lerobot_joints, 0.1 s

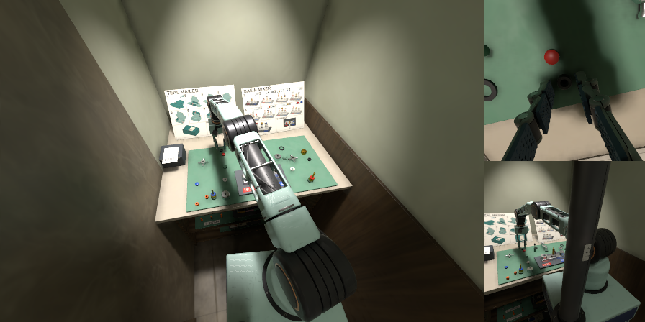R joints -18 76 -4 33 4 71 9, 701 201 46, 0 0 -100, -12 99 0, 32. Torso joints 399. Base. Camera -1 129 712, 66 -5 -75, -7 -100 0
{"j1.pos": -17.7, "j2.pos": 75.9, "j3.pos": -3.8, "j4.pos": 33.3, "j5.pos": 3.8, "j6.pos": 70.7, "j7.pos": 8.6, "grip.pos": 23, "t1.pos": 398.9, "forward.pos": 0.0, "left.pos": 0.0, "turn_left.pos": 0.0}

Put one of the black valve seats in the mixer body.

{"j1.pos": -17.7, "j2.pos": 77.0, "j3.pos": -3.7, "j4.pos": 32.7, "j5.pos": 3.8, "j6.pos": 70.1, "j7.pos": 8.6, "grip.pos": 23, "t1.pos": 399.0, "forward.pos": 0.0, "left.pos": 0.0, "turn_left.pos": 0.0}
